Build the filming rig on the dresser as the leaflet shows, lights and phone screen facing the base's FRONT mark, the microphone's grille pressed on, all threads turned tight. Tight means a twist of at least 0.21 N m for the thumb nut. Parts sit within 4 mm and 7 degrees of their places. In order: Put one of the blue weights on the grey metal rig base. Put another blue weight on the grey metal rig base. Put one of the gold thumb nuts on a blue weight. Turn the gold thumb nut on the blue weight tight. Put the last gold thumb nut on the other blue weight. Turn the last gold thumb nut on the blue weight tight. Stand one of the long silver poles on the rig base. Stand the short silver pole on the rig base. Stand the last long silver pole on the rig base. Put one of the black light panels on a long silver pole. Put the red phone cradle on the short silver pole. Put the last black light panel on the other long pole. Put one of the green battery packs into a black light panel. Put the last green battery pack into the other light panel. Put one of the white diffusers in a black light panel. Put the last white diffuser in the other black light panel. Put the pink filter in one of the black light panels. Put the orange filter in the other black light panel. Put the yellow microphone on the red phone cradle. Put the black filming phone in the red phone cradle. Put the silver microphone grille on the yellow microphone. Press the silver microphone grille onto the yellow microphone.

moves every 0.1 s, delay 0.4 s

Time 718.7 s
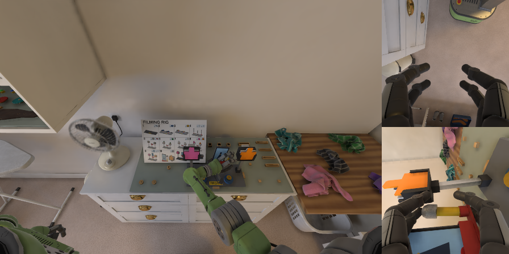C544 R559682364589514544485599499010t518480642i518505636m482553647r482448646e532631279 L364688271501600500516500401059t518538646i518463647m482463647r482537647e433649248

Rm500482499r500516499
Rm500480499r500518499
Rm500479499r500520499
Rm500477498r500521499
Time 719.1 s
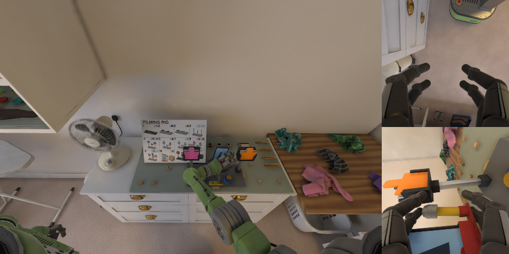C544 R559682364589514544485599499069t518457647i518542646m482554646r482447646e532631279 L364688271501600500516500401059t518538646i518463647m482463647r482537647e433649248

Rm500475498r500523499
Rt500494500i500506500m500479499r500519500
Rt500489500i500512500m500485501r500514501
Rt500484500i500516500m500491502r500507502
Rt500487500i500514500m500494503r500504503
Rm500495503r500502503
Rm500497502r500501502
